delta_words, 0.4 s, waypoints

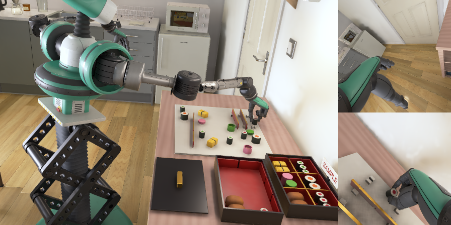R 460 653 1364, 0 100 1, 97 0 24, 11, tips 15 29 125, 15 65 126, 7 44 74, -10 40 66, -22 39 60. L -245 478 1786, 0 100 1, -66 0 -75, 96, tips 15 12 123, 21 -106 124, 4 -106 125, -13 -107 122, -28 -104 102. Base. Camera 689, 3 43 90, 100 -7 0

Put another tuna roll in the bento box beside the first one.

R up 27 close 11t500508498i501492498m500500495r500500496l501500496 L right 0 tipaway 0 B500500500
